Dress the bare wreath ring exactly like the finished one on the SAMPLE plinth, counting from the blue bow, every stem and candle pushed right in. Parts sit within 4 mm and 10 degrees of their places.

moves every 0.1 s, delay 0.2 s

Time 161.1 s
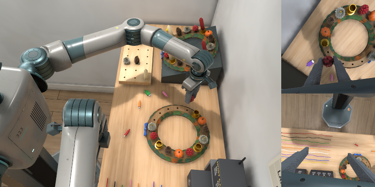C555 R465683317500600500514500599128e455639236 L556743411500600500426500432034e488682462

hold
L499511500
L498523500
L498534500
L499536499
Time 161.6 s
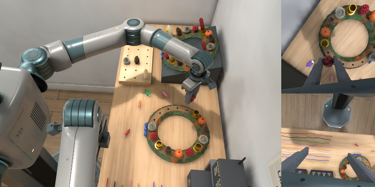C555 R465683316500600500514500599128e455639236 L556744410500600500426500432034e488683462

L499533499
L499527499
L498521500
L498515500500500499500
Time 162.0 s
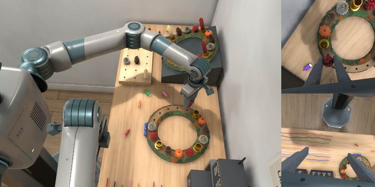C555 R465683317500600500514500599128e455639236 L556755410499600500426499432034e488688462

L498509500
hold
L499501499
hold
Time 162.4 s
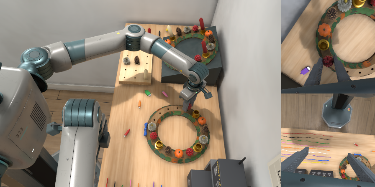C555 R465683316500600500514500599128e455639236 L555761411500600500426500432034e487691463

hold
hold
L499504499
L498509499
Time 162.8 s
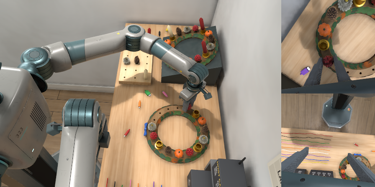C555 R465683317500600500514500599128e455639236 L555762411500600500426500432034e487692463

L498512499
L499512499
L499508499
hold
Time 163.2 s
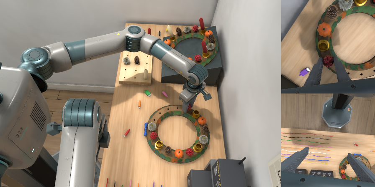C555 R465683317500600500514500599128e455639236 L555764411500600500426500432034e487693462

hold
hold
hold
L498500500500500501521
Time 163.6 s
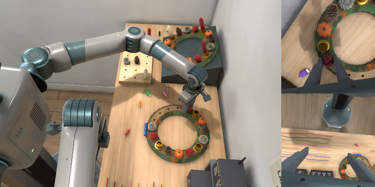C555 R465683317500600500514500599128e455639236 L556765411501600500426500432034e487693462

L498499500
hold
L499495500
L498487500
L498476500
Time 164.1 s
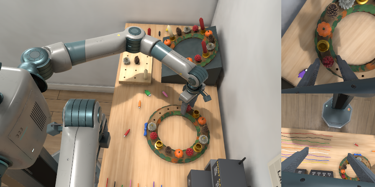C555 R465683316500600500514500599128e455639236 L556766410500600500426500432055e487694462

L496458502
L492444506
L480443518
L467451532
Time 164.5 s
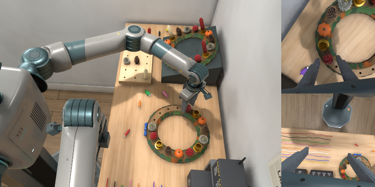C555 R465683317500600500514500599128e455639236 L555760411500600500426500433055e487691463

L456466544500500500500
L449478551e461488555
L446488554e455493556
L445494555
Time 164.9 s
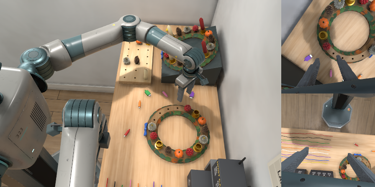C555 R465683316500600500514500599128e455639236 L548744419500600500426500432055e482684473

L444498555
L444499555
L444500555
L444499554
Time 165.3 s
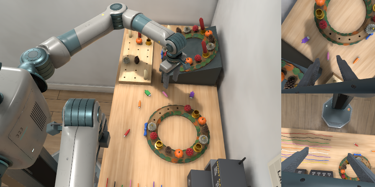C555 R465683317500600500514500599128e455639236 L531741436501600500426501432055e466682491

L444499554
L444499554
L444499554
L444499554
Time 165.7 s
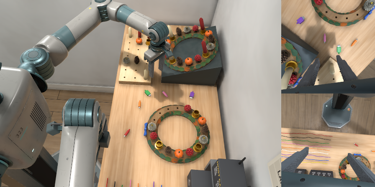C555 R465683317500600500514500599128e455639236 L514741453501600500426500432055e447682506

L445499554
L445499554
L445499554
L446501553
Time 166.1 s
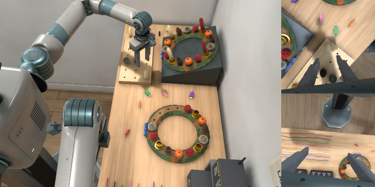C555 R465683317500600500514500599128e455640236 L497741471501600500426500433055e424681516

L454505545
L465509534
L478508520
hold
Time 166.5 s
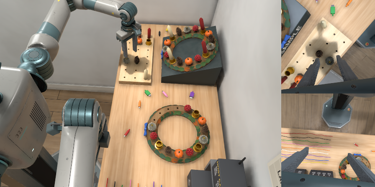C555 R465683317500600500514500599128e455640236 L480742488500600500426500432055e401679520

hold
hold
hold
hold
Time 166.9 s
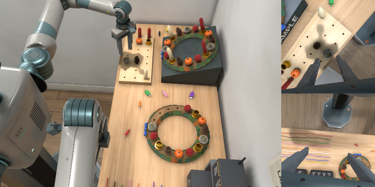C555 R465683317500600500514500599128e455640236 L475744493500600500426500432055e395678520

L499514499
L499530499
L499544499
L499548499e506504501
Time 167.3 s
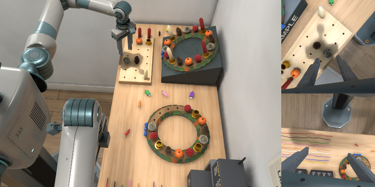C555 R465683317500600500514500599128e455640236 L475746493500600500426500432055e395678520

L499541499
L499532499
L499521499
L499513499
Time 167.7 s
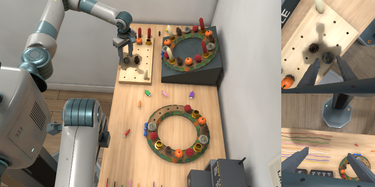C555 R465683317500600500514500599128e455639236 L475761493499600500426499432055e396679520

L499507499
hold
hold
hold
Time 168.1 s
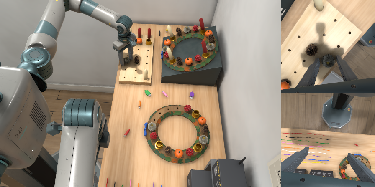C555 R465683317500600500514500599128e455639236 L475765493500600500426500432055e397679520

hold
L499498499500500500494
hold
hold
L499499500500500500494
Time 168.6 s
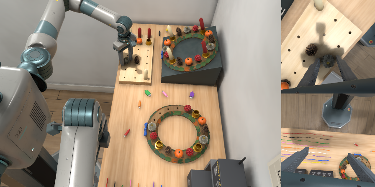C555 R465683317500600500514500599128e455639236 L475766493500600500426500432049e397679520

hold
L499499500500500500494
hold
hold
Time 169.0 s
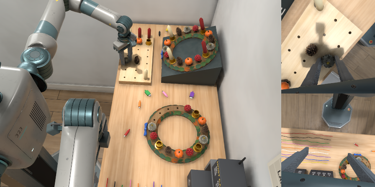C555 R465683317500600500514500599128e455639236 L475766493500600500426500432042e397679520

hold
L499499499500500500494
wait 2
L499482499
L499465498
L502447495
L506440490
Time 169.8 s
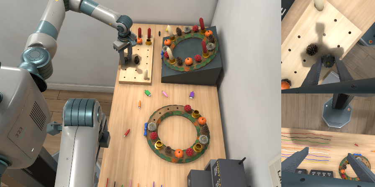C555 R465683317500600500514500599128e455639236 L476764493500600500426499432042e397679520

L516444478500498500500
L527452467500495500500
L536465457501493500500
L541475451500492500500
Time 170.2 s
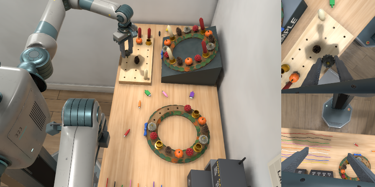C555 R465683317500600500514500599128e455639236 L478746489500600499427500432042e397679520

L543484448500492500500
L544489446500491500500e569503483
Re500499500 L544493446500491500500e569501479
L544495446500491500500
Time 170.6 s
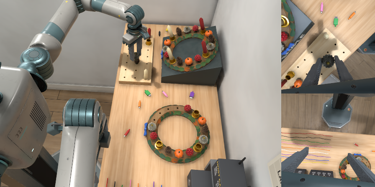C555 R466683317500600500514500599128e455639236 L491739475500600500433500426042e416680518

L545497446500492499500
L545498446500492499500
L545499445500492499500
L545499445500492499500
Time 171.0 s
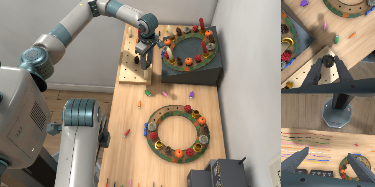C555 R465683317500600500514500599128e455639236 L506737458499600500441499420042e437681511

L545499445500492499500
L545498445500492499500e556499457
L544498445500491499500e553499454
L544499446500491499500e551499451
